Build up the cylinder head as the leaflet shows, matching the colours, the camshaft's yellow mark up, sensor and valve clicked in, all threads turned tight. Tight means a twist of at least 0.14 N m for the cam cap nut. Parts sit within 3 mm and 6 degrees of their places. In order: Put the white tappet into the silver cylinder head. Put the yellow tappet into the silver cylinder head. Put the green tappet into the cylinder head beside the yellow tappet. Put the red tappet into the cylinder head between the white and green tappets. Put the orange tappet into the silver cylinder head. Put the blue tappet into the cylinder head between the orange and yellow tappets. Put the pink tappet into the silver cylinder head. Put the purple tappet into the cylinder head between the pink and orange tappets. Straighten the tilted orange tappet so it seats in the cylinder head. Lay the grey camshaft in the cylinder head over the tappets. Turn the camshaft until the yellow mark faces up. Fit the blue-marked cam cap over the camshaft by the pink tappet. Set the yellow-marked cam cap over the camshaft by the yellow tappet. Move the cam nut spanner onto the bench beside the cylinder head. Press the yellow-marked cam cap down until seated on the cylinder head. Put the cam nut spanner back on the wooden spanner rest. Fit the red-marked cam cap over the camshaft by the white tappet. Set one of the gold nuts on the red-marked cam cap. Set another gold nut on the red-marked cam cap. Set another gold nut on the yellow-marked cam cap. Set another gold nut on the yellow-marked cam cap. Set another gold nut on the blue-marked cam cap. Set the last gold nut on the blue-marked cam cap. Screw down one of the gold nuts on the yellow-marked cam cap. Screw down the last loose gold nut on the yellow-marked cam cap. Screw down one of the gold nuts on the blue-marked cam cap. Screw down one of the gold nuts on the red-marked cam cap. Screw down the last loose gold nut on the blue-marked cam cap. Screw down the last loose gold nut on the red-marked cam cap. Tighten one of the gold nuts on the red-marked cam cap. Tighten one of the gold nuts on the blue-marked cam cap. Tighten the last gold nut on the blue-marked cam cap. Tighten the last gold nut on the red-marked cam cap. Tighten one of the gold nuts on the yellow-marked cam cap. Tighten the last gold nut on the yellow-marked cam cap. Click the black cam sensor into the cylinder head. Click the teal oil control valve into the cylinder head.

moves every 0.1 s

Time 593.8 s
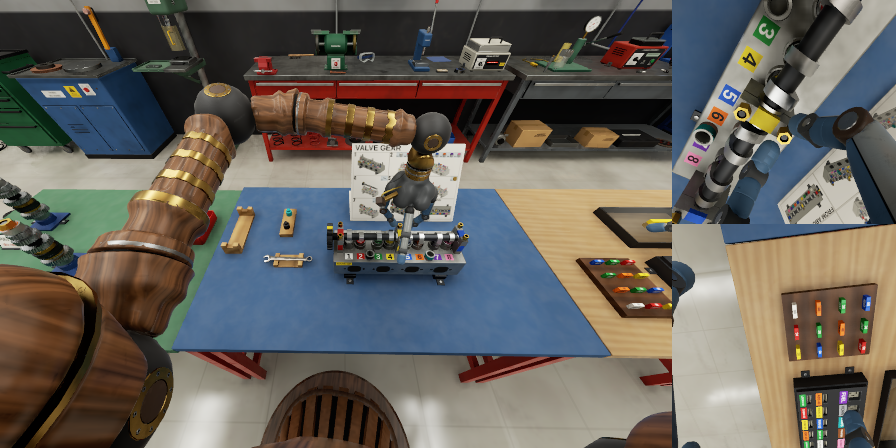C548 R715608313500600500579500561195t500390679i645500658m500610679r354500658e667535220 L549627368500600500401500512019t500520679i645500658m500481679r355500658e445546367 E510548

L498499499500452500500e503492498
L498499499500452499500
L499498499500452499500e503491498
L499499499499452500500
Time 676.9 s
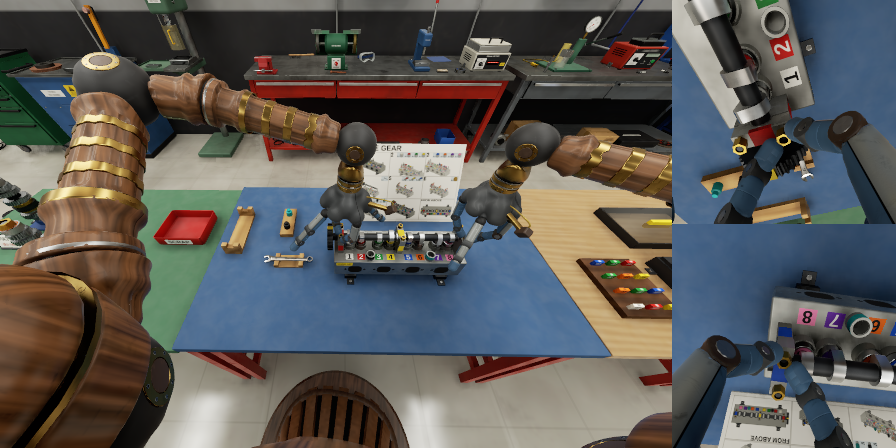C548 R596627355500600500426500567009t500485679i643500660m500514679r355500659e664551276 L504627357491600500538503407010t500515678i640500663m500485678r359500662e409534358 E510548

R499499499500543500500t500509496i492500506r508500506e498493502 L499499499497541500500t500493496i492500506r508500506
R499499499500546500500i492500506r508500506 L499499499497544500500i492500506r508500506e498513503
R499499499500546500500i492500506r508500506 L499499499496544500500i492500505r508500505
R499499499500547500500i492500505r508500505e498493502 L499499499496544500500i493500504r508500505e499511503
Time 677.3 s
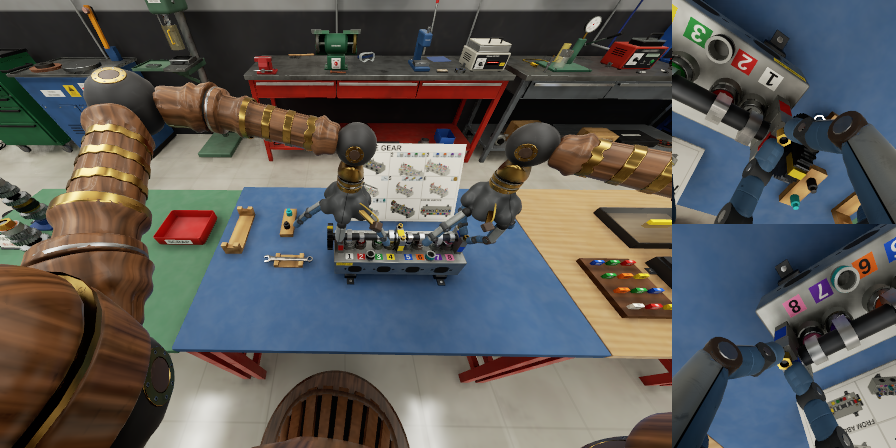C548 R596627355500600500486500599008t500487678i633500667m500514678r366500667e663548276 L504627357491600500473497404009t500514678i629500671m500485678r369500669e408539359 E510548

R499499499500548500500i492500505m499488494r508500505 L499499499496545500500r508500505
R499499499500548500500i492500505r508500505e497492502 L499499498496545500500i494500503r508500505e500511503
R499499500500548500500i492500504r508500505 L499499499496545500500i493500504m501510495r509500505
R499499499501548500500i492500504r509500505e497491502 L499499499496546500500e500511502
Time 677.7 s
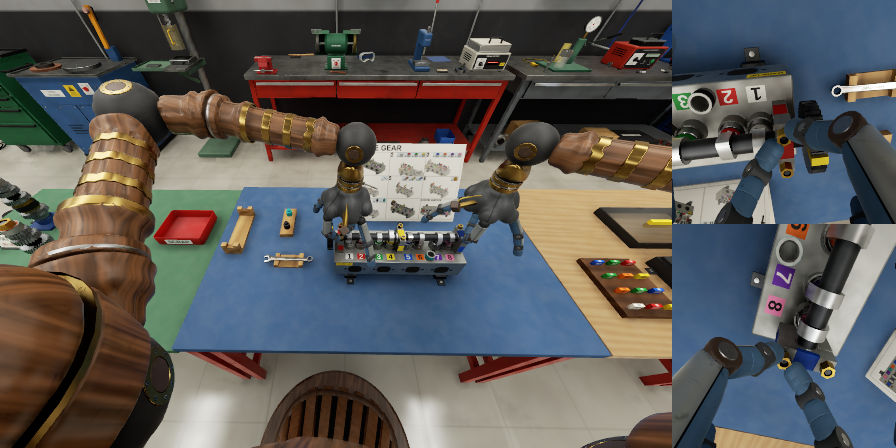C548 R596627355500600500556500583008t500486679i623500673m499514679r376500673e662543276 L504627357492600500418493444009t500514678i622500674m500486678r379500675e407544360 E510548

R499499499501547500500i493500504r508500504 L499500499496546500500i494500503r505500502
R499499499500537500500e498493502 L499499498497537500500i497500501r504500502
R499499499500518500500i495500503m500488493r505500502 L499499498499518500500
Li497500501r502500501
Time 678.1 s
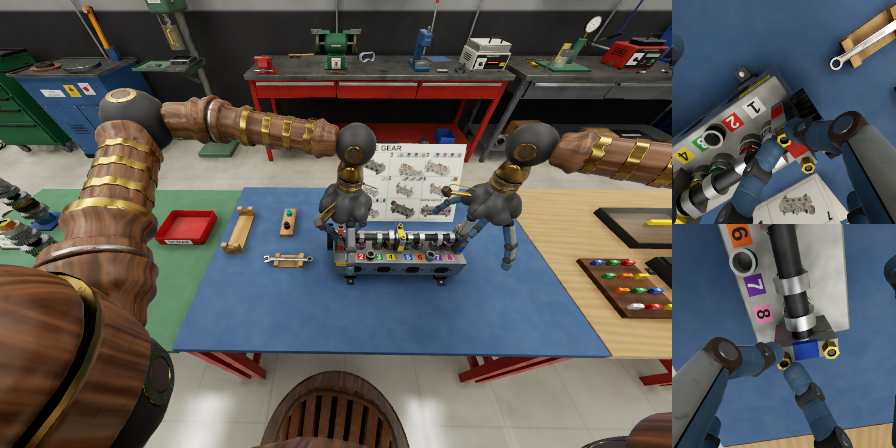C548 R596627355500600500586500551008t500486679i617500676m499514679r383500677e661540276 L504627357492600500402492483009t500514678i618500676m500486678r383500677e406547361 E510548

R500499499500500500500
L499499499500500500500
hold
hold
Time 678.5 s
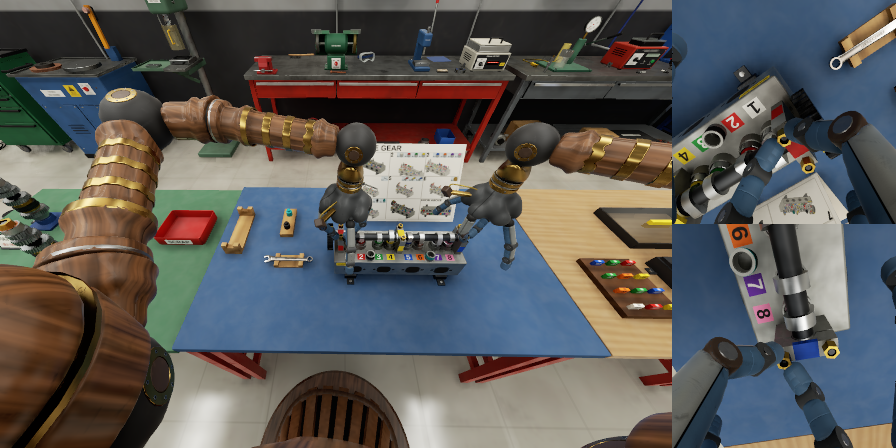C548 R596627355500600500586500551008t500486679i616500677m499514678r384500677e662540276 L504627357492600500402492483009t500514678i616500677m500486678r384500677e406547361 E510548

R499498499500497500500t500504498m500494497 L499499499501496500500t500496498m501505497
R499498499500492500500t500501500m500499500 L499498499501491500500t500499500m500501500
R499498499501481500500t500499500m500501500 L499498499501482500500t500501500m500499500e503496500
R499498499501471500500t500498500m500501500 L499498499502472500500t500502500m500499500
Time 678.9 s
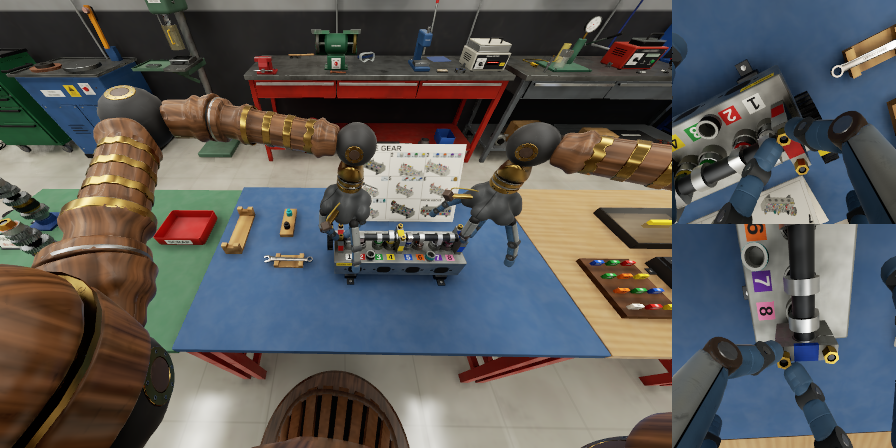C548 R596627355500600500573500568011t500485680i616500677m499515679r384500677e662541276 L504627357491600500407492463011t500515678i616500677m500484679r384500677e407546360 E510548

R499498499500465500500t500498499m501502499e500507503 L499499499504462500500t500502499m499498499e502491499
R499499499500463500500t500498499m501503499 L499499499504455500500
R499499499500462500500t500497499m501503499 L499499499504453500500t500501500e501489498
R499499499500461499500t500498500m500502500 L499500499504452499500
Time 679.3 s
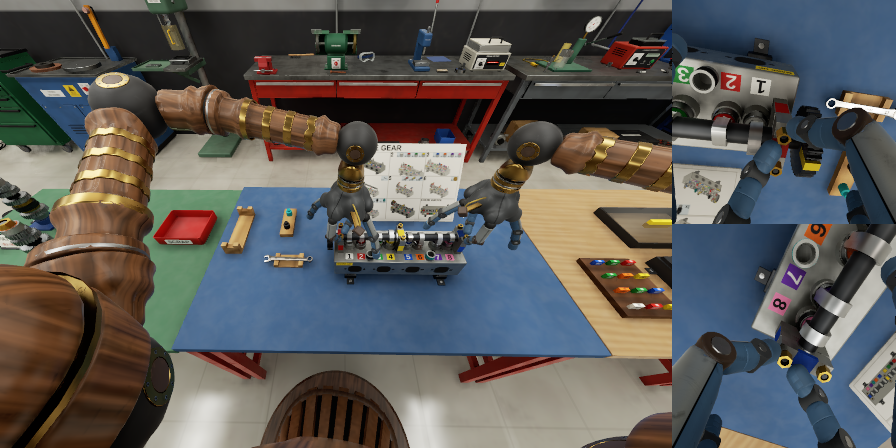C548 R596627355500600500525500597017t500482678i616500677m500518678r384500677e663544275 L504627357491600500451496413015t500517678i616500677m500483678r384500677e407541360 E510548

R498499500500461499500i515500492r486500493e499507505 L499500499504452499500e502490498
R498499500500461500500i520500489r479500489 L498499499504452500500t500501501i515500492m500499501r485500492
R499499499500461500500i523500485r478500486e500506503 L498500499504453500500i517500491r481500489
R499500499500459500500i515500489r486500490 L499501499504454500500t500501501i517500490m501499501r481500489
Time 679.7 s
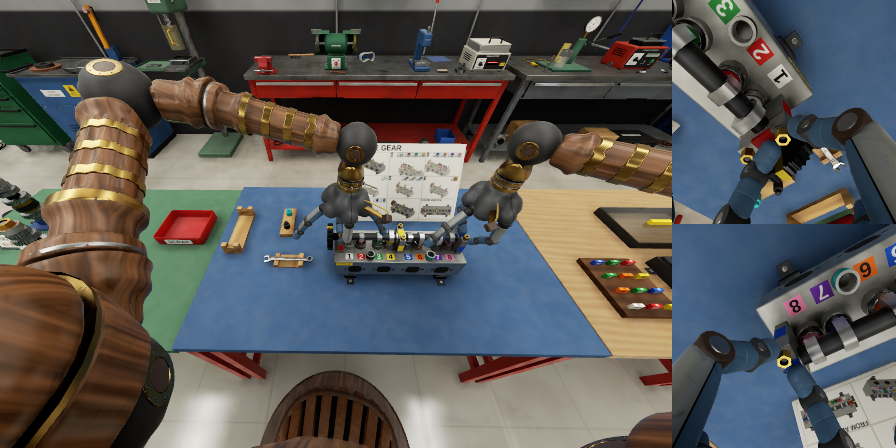C548 R596627355500600500466500594018t500481679i637500665m500519678r363500666e663548276 L504627357491600500521502402017t500518679i629500670m499482679r370500669e408536359 E510548

R499500499500457500500i511500491r495500496 L499500499504459499500t500501500i516500489r484500489e503491498
R499500499500455500500m500501501r495500496 L499500499503476499500i514500490m500499500r488500491
R499500499500459499500i504500497r495500496e501507502 L499499499501492500500i510500492
R498500499501476499500r495500496 Lr496500496
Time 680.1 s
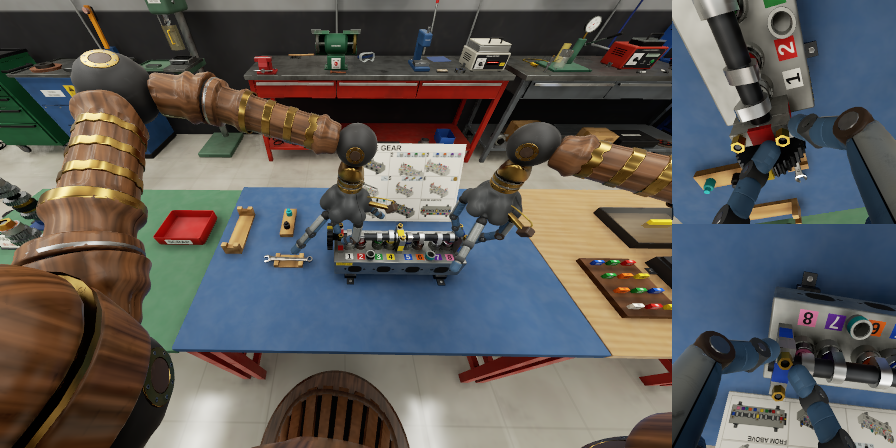C548 R596627355500600500418500557019t500481679i646500658m500520679r359500662e664551276 L504627357491600500550505413018t500519679i643500660m500481679r356500659e409533358 E510548

R498499499500492500500r495500496 Li502500498
Rr495500496 Li504500496
Lr499500499
Rt500503500m500496500 L499500499500499500500t500497500i504500497m500503500
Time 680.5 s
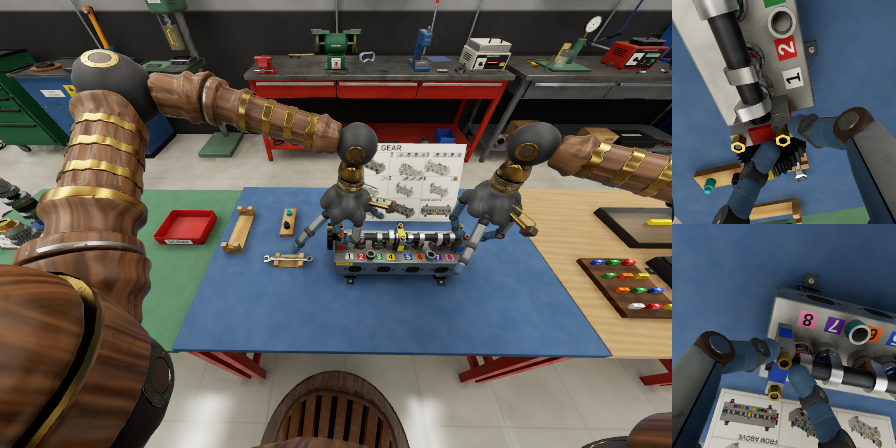C548 R596627355500600500416500554019t500481679i646500658m500520679r355500659e664552276 L504627357491600500550505413018t500519679i643500661m500481679r355500658e409533358 E510548

R499499499500497500500t500505500m500494500 L498500500500496500500t500496500m500505500
R498499500500494500500t500505500 L498499500501493499500t500496500
R498499500501495499500t500505500m500494499 L499499499501494499500t500495500m500505500
R499499499501499499500t500501499m500497498 L499500499500499500500t500499500m500502499
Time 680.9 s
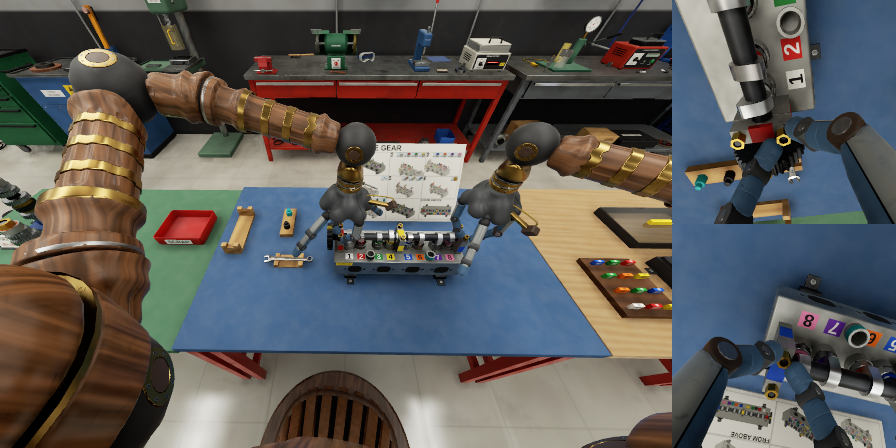C548 R596627355500600500413500549010t500485680i646500658m500515680r356500659e664552276 L504627357492600500556505417011t500515679i646500658m500484680r355500658e408533358 E510548

R499499499500507500500t500504497i499500501m500494496r500500499 L499500499499506500500t500497498i498500502m500507496r502500502
R499500499500516500500t500507495i495500504m500489493r503500503e499498503 L499500499499515500500t500494496i493500506m500511493r507500506e500504501
R499499499500530500500t500508495i491500508m500487493r507500506 L499500499498528500500t500493495m501513492r508500506
R499498499500541500500m500488494r508500506e498493502 L499499499497539500500i492500506r508500506e499510503
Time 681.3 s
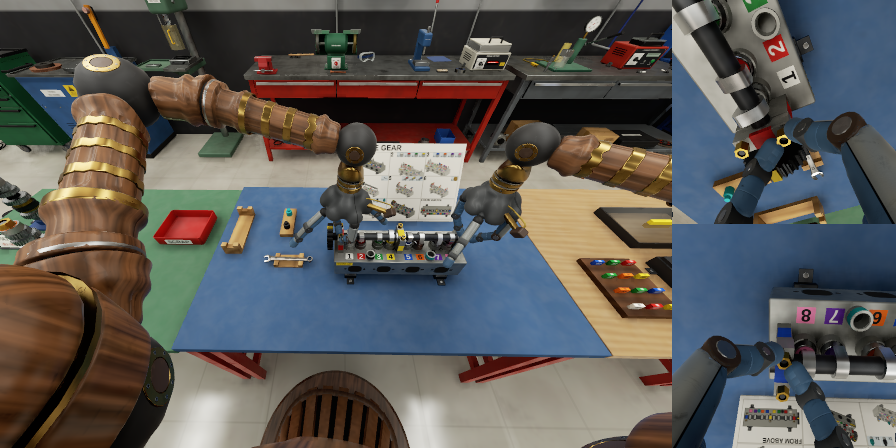C548 R596627355500600500434500575008t500486678i640500663m500514679r361500664e664551276 L504627357491600500527503404009t500514678i640500663m500486678r361500663e408534358 E510548

R499499499500545500500i492500506r509500506 L499499499496543500500t500493496i492500506m501512494r508500506
R499499499500546500500i492500506r507500505e498492502 L499499498496544500500i492500506m500511494r508500505
R499499499500547500500i492500506m499489494r508500505 L499499499496544500500i492500505r508500505
R499498499500548500500i492500505r508500505e498492502 L499499499496545500500i492500505r508500505e500511503
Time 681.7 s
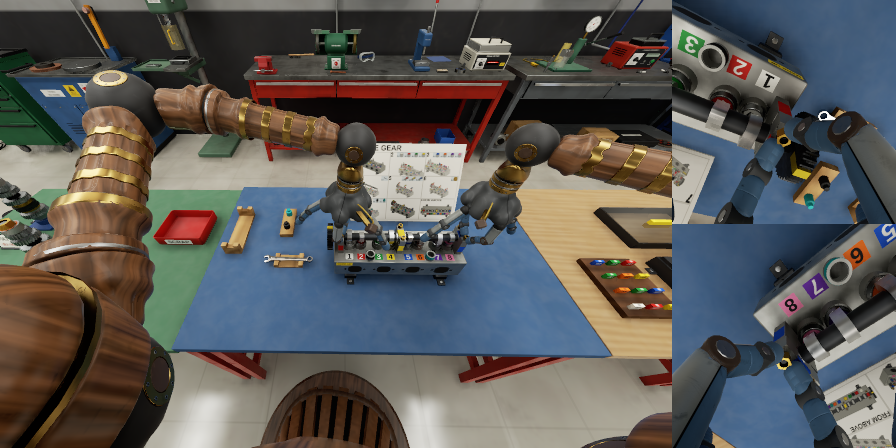C548 R596627355500600500499500600008t500486678i631500670m500514679r371500671e663547276 L504628357491600500461496408009t500514678i630500670m500486678r371500669e407540359 E510548

R499499499500548500500t500508496i497500502 L499499499496545500500i492500505r508500505
R499499499500548500500r505500503e497492502 L499499498497545500500i492500505r508500505e500511503
R499499499500548500500i498500501r504500502 L499499498497546500500i492500504r509500504
R499499499500547500500e497491502 L499499499496546500500i495500502r507500504e501509502
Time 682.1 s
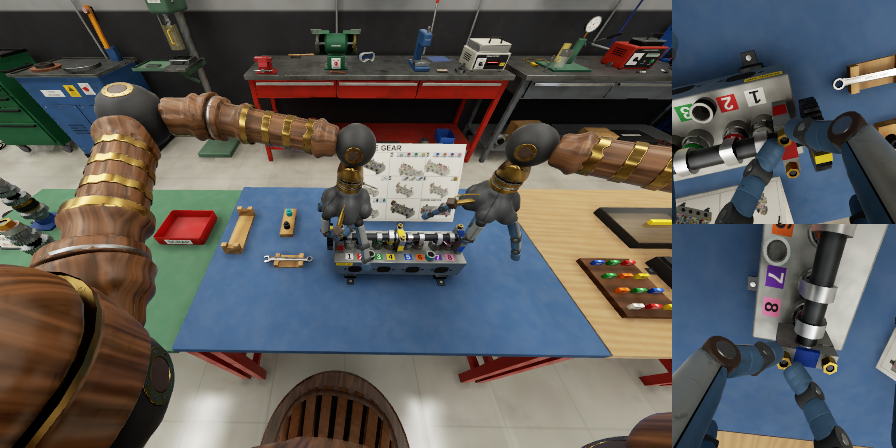C548 R596627355500600500566500575008t500486678i627500672m500514679r378500675e662543276 L504628357492600500411493455009t500514678i620500675m499486678r381500675e406545360 E510548

R499499499500542500500 L499499499496541500500i496500501r505500502
R499498499501525500500i497500501r502500501 L499499499498524500500i496500502
hold
R499499499500500500500i496500502r503500501
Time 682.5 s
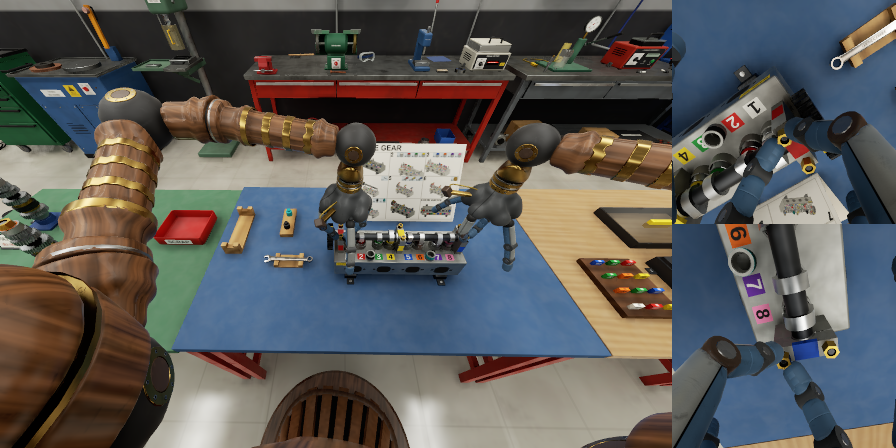C548 R596627355500600500586500551008t500486678i623500674m499514679r380500676e662541276 L504628357492600500402492483009t500515678i616500677m499486678r384500677e406547361 E510548

Ri495500502
R499499499500499500500t500506497i497500502m500492496r501500500 Lt500494497m501507496
R499498499500496500500t500502499i501500500m500498499r498500499 L499498499501497500500t500498499m500502499
R499498499500491500500t500499500i503500498m500501500 L499498499501491500500t500501500i501500500m500499500
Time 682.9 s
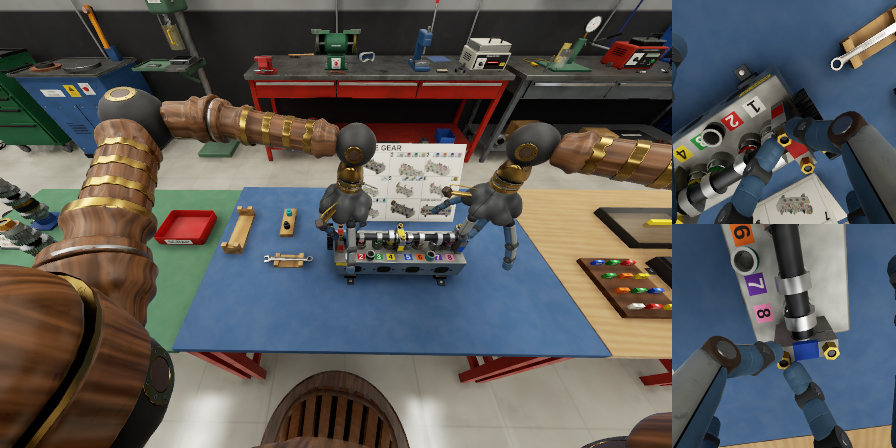C548 R596627355500600500584500555010t500485679i621500675m499514679r381500676e662541276 L504627357492600500402492479010t500515679i616500677m500485678r384500677e406547361 E510548

R498498499500481500500t500499500m500501500e499503504 L499498499502480500500t500501500m500499500
R499497499500471500500t500498500m500502500r499500500 L499498499502470500500t500502500m500498500e502492499
R499498499500465500500t500497500m500502500 L499498499503461500500t500502500
R499499499501462500500i501500500m500503499e501511503 L498499499504455500500
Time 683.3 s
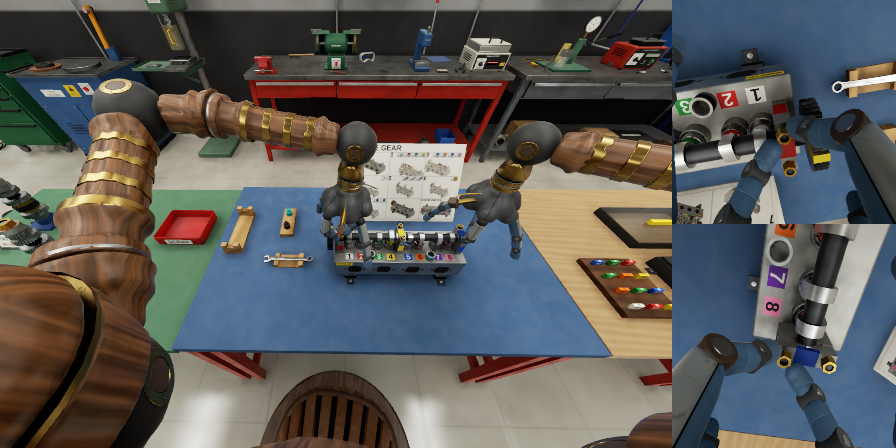C548 R596627355500600500551500586015t500482679i622500674m499517679r379500675e662543276 L504627357491600500424494435014t500517679i617500677m500483678r384500677e407543360 E510548

R499500499500461500500 L498500499504453500500t500501500i506500496m500498500r493500497
R499499499500461499500i506500497r494500497e500508504 L499500499504453500500e502491499
R498499500500462500500i514500491m501501500r485500491 L499500499504452500500
R498499499500462500500i516500489r485500490e500507504 L499499499504452499500i509500495r491500495e502488497
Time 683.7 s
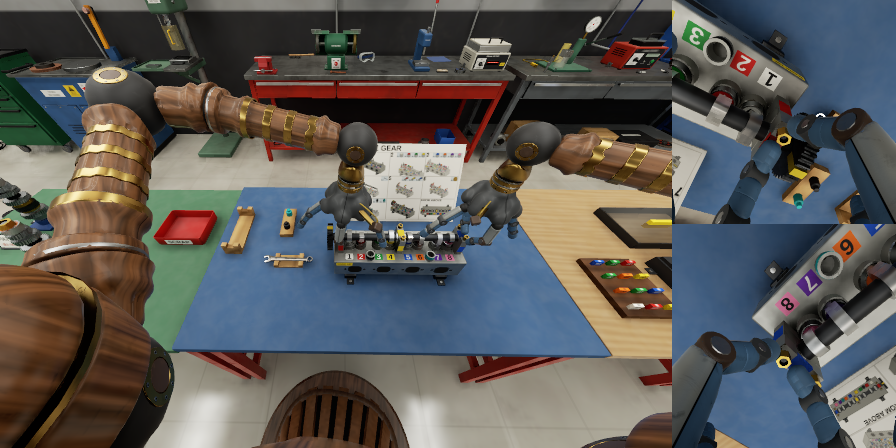C548 R596627355499600500494500600018t500481679i632500669m500519678r370500670e663547276 L504627357491600500487499401016t500518679i622500674m500482678r378500674e408539359 E510548

R499499499500461500500i515500489r488500491 L499500499504453499500t500501500i513500492r485500490
R499499499500458499500i510500492r489500491e500508504 L498500499504454500500i515500491m500499500r484500489
R499500499500456500500i506500495r490500492 L498500499504460500500i514500491r486500490
R498501499500455500500t500499500i504500497e500508503 L499500499502477500500i511500492r490500492
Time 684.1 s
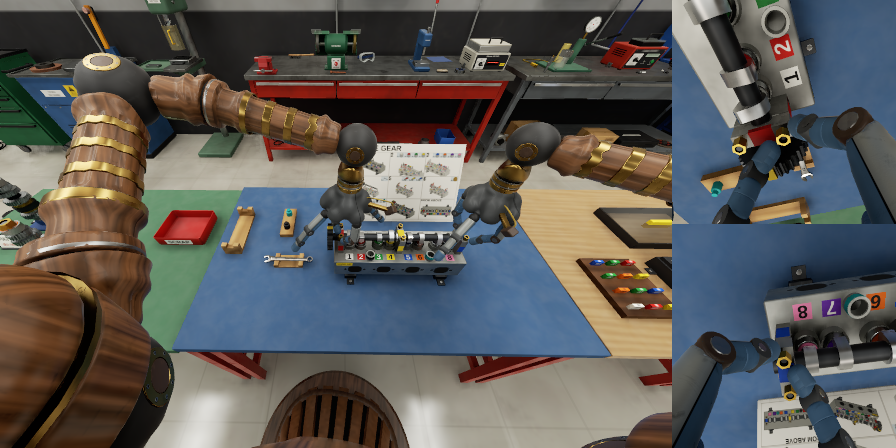C548 R596627355500600500435500576018t500481679i644500659m500519678r357500660e664551276 L504628357491600500548505412018t500519679i641500662m500481678r360500662e409534358 E510548

R499500499501460500500r496500497 L499500499i506500494r494500495
R499499499501478500500 Li504500496r496500497
R499499499500494499500 Li504500496
hold
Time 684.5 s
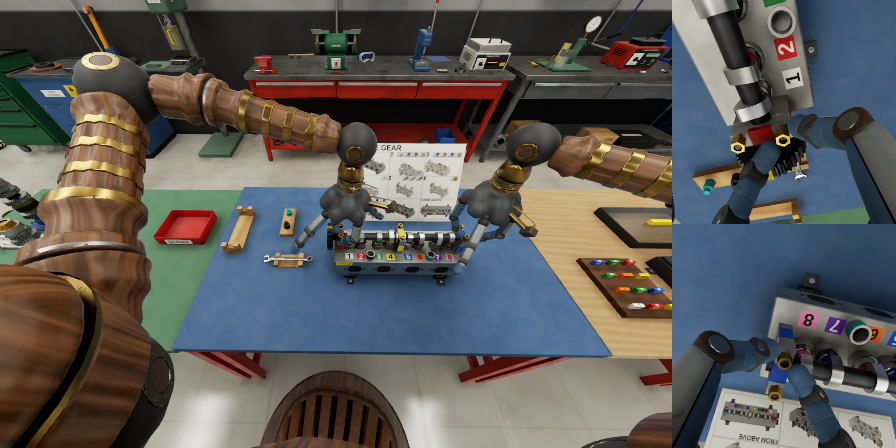C548 R596627355500600500416500554019t500480679i646500658m500519678r354500658e664552276 L504627357491600500549504413018t500519679i642500661m500481678r354500658e409534358 E510548

Li505500496
R499499499500499500500t500504500m500497500 L499499499501499500500t500496500m500503500
R498499499500496500500t500505500m500496500 L499499499501495500500t500495500m500504500e501497500
R498499499500495500500t500505500m500496500 L499499499501493500500t500495500
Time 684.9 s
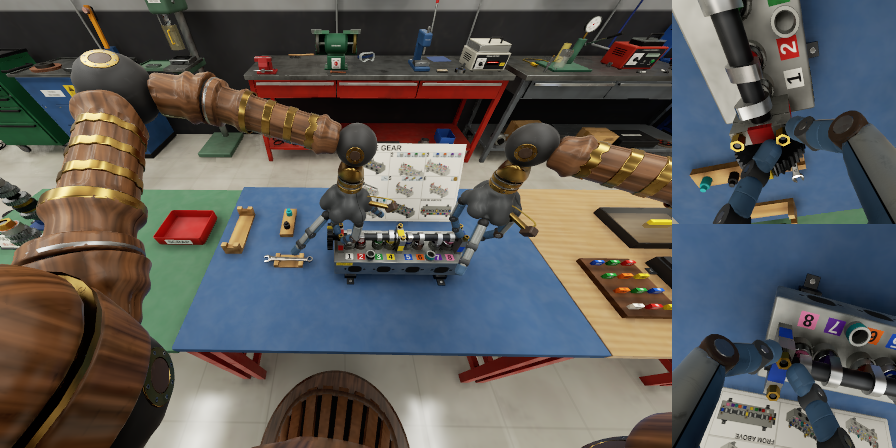C548 R596627355500600500414500551012t500484679i646500658m500516679r354500658e664552276 L504627357491600500553505416012t500515679i646500658m500483679r354500658e409533358 E510548

R499499499500496500500t500505500m500495500 L499499500500495499500t500495500m500505500
R499499500500500500500t500500499m500495500 L499500500500499499500t500498499m500503499
R498499500500507500500t500502498m500497498 L498500499500507500500t500496497i497500502m500507496r503500503
R499500499500517500500t500505496i498500502m500493495r502500502e498497503 L499500499499517500500t500493495i493500506m501511493r508500506
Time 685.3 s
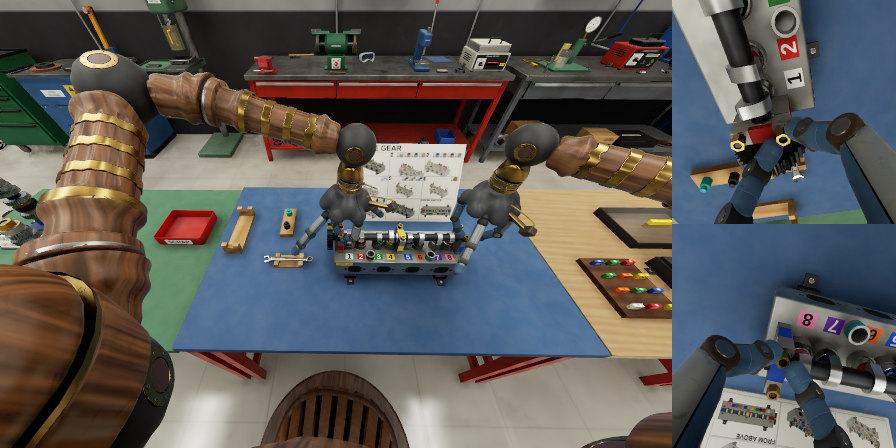C548 R596627356500600500417500556010t500484679i646500658m500514679r354500658e664553277 L504628357491600500549505413010t500514679i644500659m500485679r356500659e409533358 E510548

R499500499500531500500t500510495i493500506m500490493r506500505 L499500499497530500500t500492495i492500506e500508502
R499499499500542500500i491500507r510500508 L499499499496539500500t500492496i492500506m501511494r508500506
R499498499500546500500i491500507m499490494e498493502 L499499499497543500500i492500506m500511494r508500506
R499498499500546500500i492500506r508500506 L499499499497544500500i492500505r508500505
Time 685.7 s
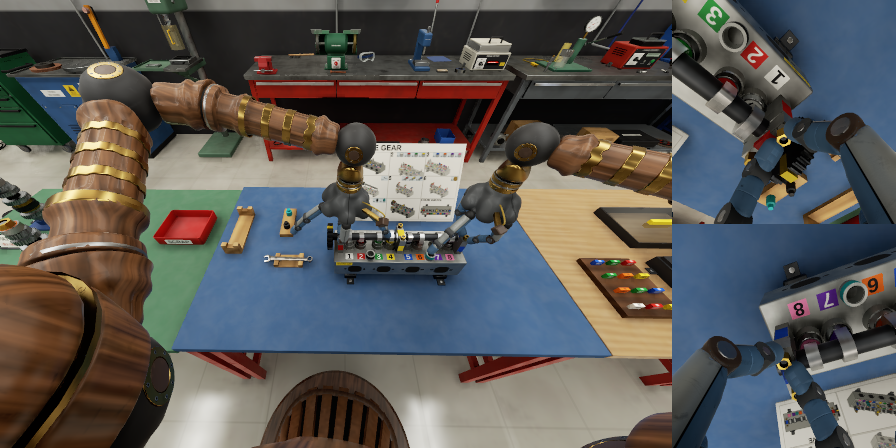C548 R596627355500600500466500594008t500486679i636500665m501514678r363500665e663549276 L504627357492600500492500400009t500514679i635500666m500485678r366500667e407537359 E510548

R498499499500546500500i492500506r508500506e498492502 L499499499496544500500i492500505r508500505e500511503
R499499499500548500500i492500505r508500505 L499499499496544500500i492500505r508500505
R499498499500548500500i492500505r508500505e497492503 L499499499496545500500i492500505r508500505
R499499499500548500500 L499499499496546500500i492500505r509500505
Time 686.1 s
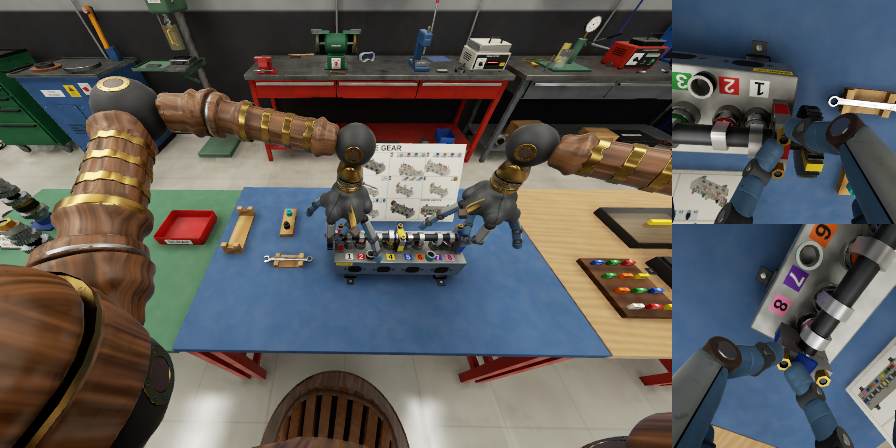C548 R596628355500600499537501593008t500486678i627500672m500514678r373500672e663546276 L504628357492600500431494428009t500514679i625500673m500486678r376500673e407542360 E510548

R499499499501548500500i493500504r507500504e497491502 L499499499497546500500i491500504r508500504e501510502
R499498499500547500500 L499499499497545500500
R499498499500540500500 L499499499497540501500i495500502m500510495r504500502e501507502
R499499500500523500500 L499500499498523501500
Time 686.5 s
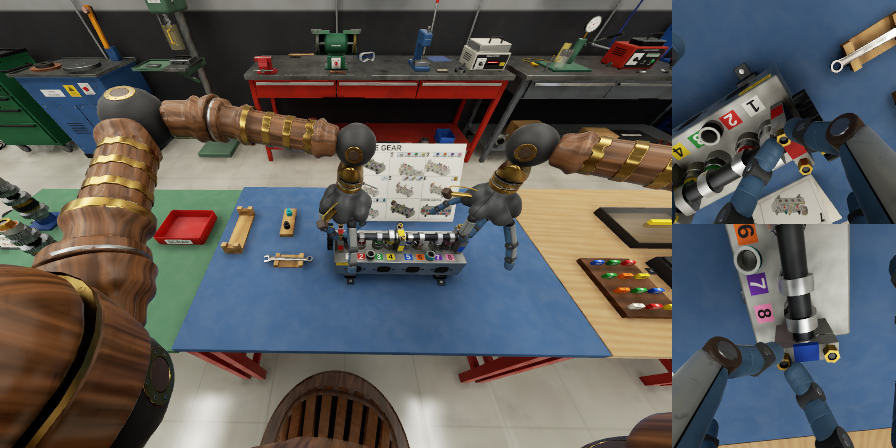C548 R596627355500600500585500553008t500486678i621500675m500514678r379500675e662542276 L504627357491600500402491482008t500514679i617500676m500486678r383500677e406546360 E510548

Ri498500501r502500501
L499499499
hold
R499498499t500505497m500493496 L499499499500499500500t500494497m500506497
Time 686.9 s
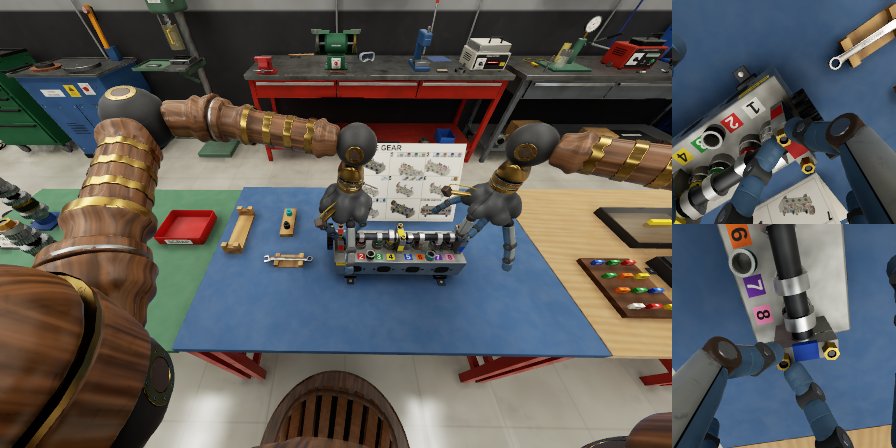C548 R596627355500600500586501551008t500486678i620500676m500514678r380500676e662541276 L504627357491600500402491483008t500514679i616500677m500486678r384500677e407546361 E510548

R499498499500496500500t500501499i501500500m500498499r499500500 L499499499500496499500t500499499m500502499
R499498499500489500500t500499500m500501500 L499498499501490499500t500501500m500499500
R498497499501479500500t500499500m500501500e499502503 L499498499502479500500t500501500m500498500
R498497499501470500500t500498500m500502500 L499498499503469500500t500502500m500498500
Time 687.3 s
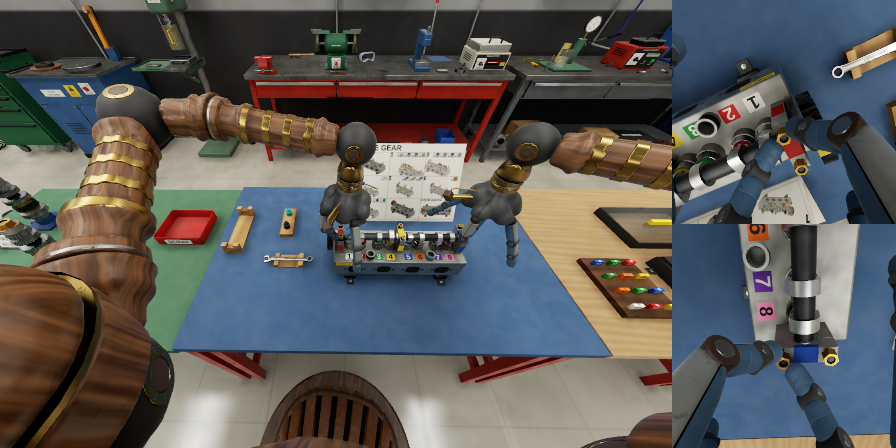C548 R596627355500600500572500570012t500484679i621500676m500516679r379500675e662542276 L504627357491600500408492461012t500516679i616500677m500484678r384500677e406546360 E510548

R499498499500465499500t500498500m500502500 L499499498503460500500t500503500m500497500e502491499
R499500499500462499500 L499499499504455500500m500498500
R499500499500461500500t500498500i503500498r497500498e500509503 L499499500504453500500e502490499
R499499499500462500500i510500494m500501500r490500494 L499500499504452500500t500501500i510500495r490500495
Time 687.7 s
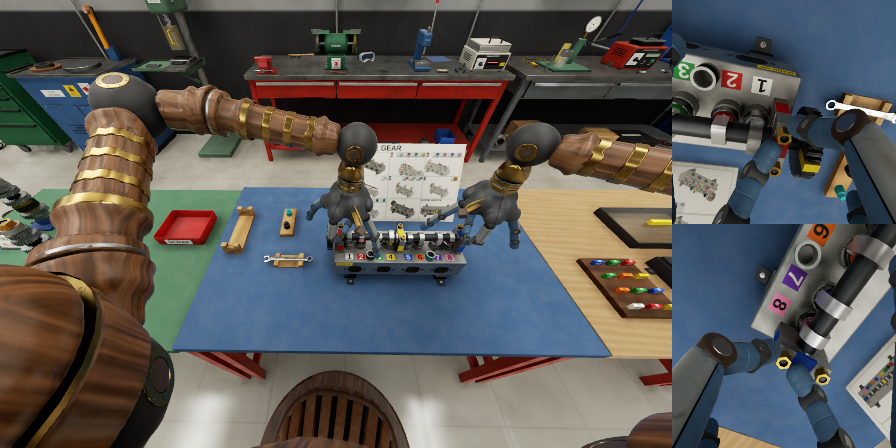C548 R596627355500600500522500598016t500482679i622500675m500518678r378500675e663546276 L504627357491600500454496411016t500518679i616500676m500482678r384500677e407541360 E510548

R499498499500462500500i512500492m500501500r488500492 L498499499504452500500i517500491r483500491e502490498
R499499499500461500500i513500491m500501500r487500491 L498500499504453499500i517500490m500499501r481500489
R499500499500460499500i512500491r489500492e500507504 L498500499504453499500i516500490r484500489e501489497
R498500499500458499500i513500490r487500490 L499500499504453500500i513500491r488500491
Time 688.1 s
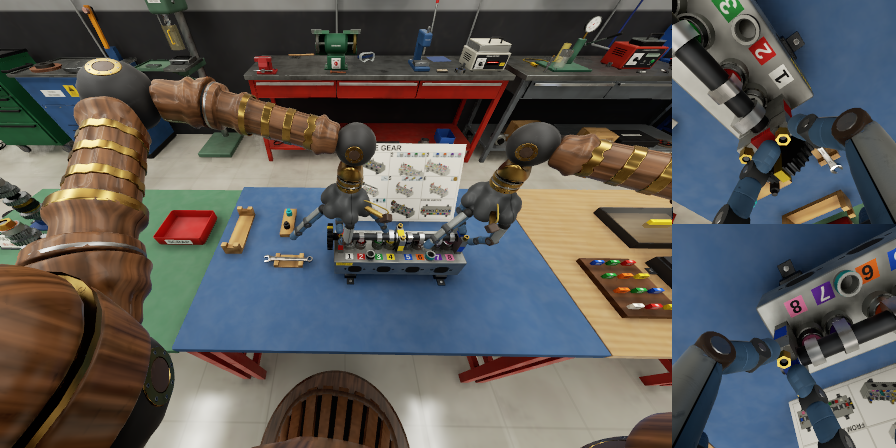C548 R596627355500600500463500593017t500481679i638500664m500518678r362500664e663549276 L504627357491600500524502403018t500519679i638500664m500481679r363500665e408536359 E510548

R498500499500456500500m500501500e500507503 L499500499504461500500i511500492r490500492
R499501499500455500500i505500495r494500495 L499501499502480500500
R499500499500462500500i502500498 Lr497500497
R498499499500480500500 L499499499500500499500i502500498
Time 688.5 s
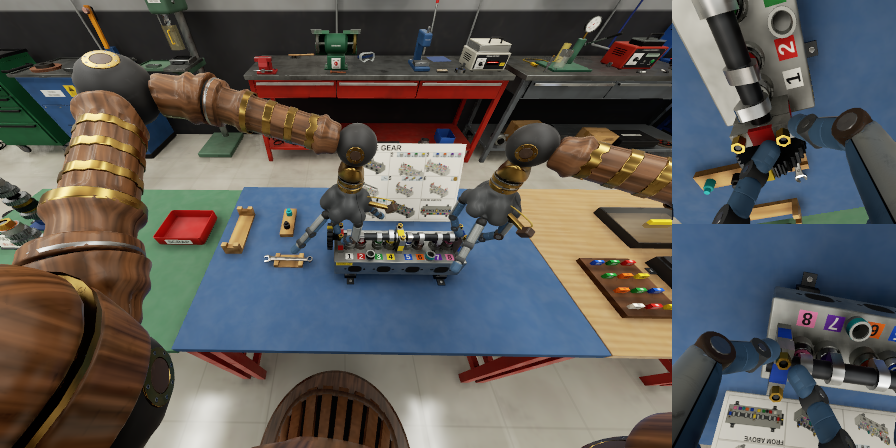C548 R596627355499600500417500556018t500481679i643500661m500519678r355500658e664553276 L504628357491600500549504413018t500519679i644500660m500481679r356500659e409533358 E510548

Ri505500496 Lr499500499
R499499499500500499500 Lr496500496
Ri502500498 Li503500497
R499499499500499500500t500504500m500496500 L499499499500499500500t500495500i503500497m500505500r497500497
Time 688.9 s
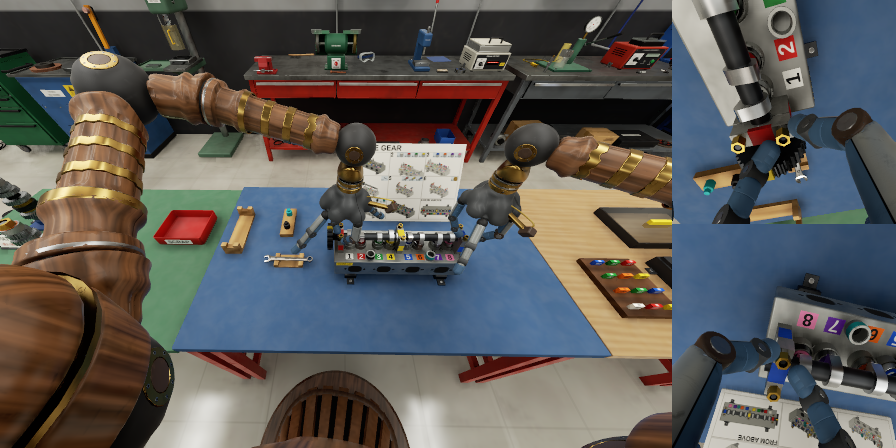C548 R596627355500600500416500554018t500481679i646500657m500519678r354500658e664553277 L504627357492600500550504413018t500519679i643500660m500481679r357500660e408533358 E510548

R500499499500496500500t500505500 L499499499501495500500t500494500m500506500
R500499499500494500500t500505500m500496500e499499502 L499499499501493500500t500494500m500506500
Rm500495500 L499500499500495500500t500498499i503500497m500503498
R499498500501501500500t500501500m500499500 L498500500500500500500t500496497i502500498m500508495r498500498
